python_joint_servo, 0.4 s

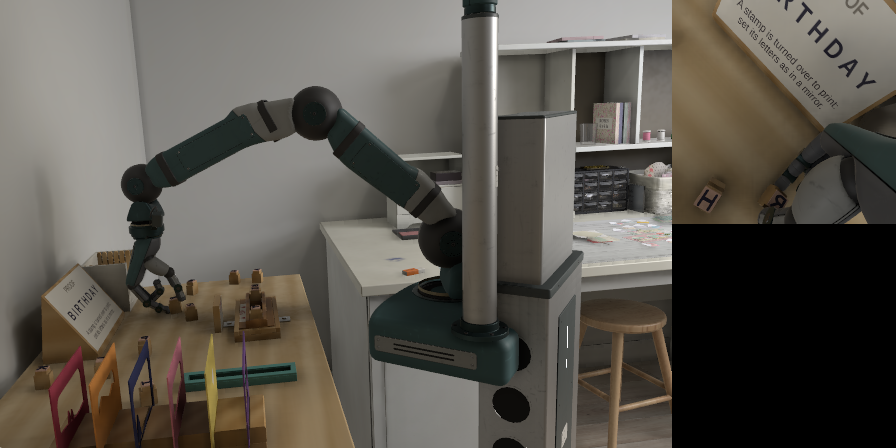R joints -30 38 77 65 -13, 523 279 843, -44 -41 -80, 58 54 -60, 11, tips 15 28 124, 15 63 125, 7 44 72. Torso joints 468. Base. Camera -362 1054 1204, 53 -83 -19, -85 -53 -4
arm.servo_j([-0.528, 0.669, 1.341, 1.131, -0.221])
arm.gripper.move(0.011)
arm.move_thumb(0.015, 0.028, 0.124)
arm.move_index(0.015, 0.063, 0.125)
arm.move_middle(0.007, 0.044, 0.072)
torso.move(0.468)
base.move(0.000, 0.000, 0.000)

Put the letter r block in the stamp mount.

arm.servo_j([-0.529, 0.666, 1.333, 1.143, -0.221])
arm.gripper.move(0.000)
arm.move_thumb(0.016, 0.039, 0.121)
arm.move_index(0.017, 0.053, 0.122)
arm.move_middle(0.007, 0.044, 0.068)
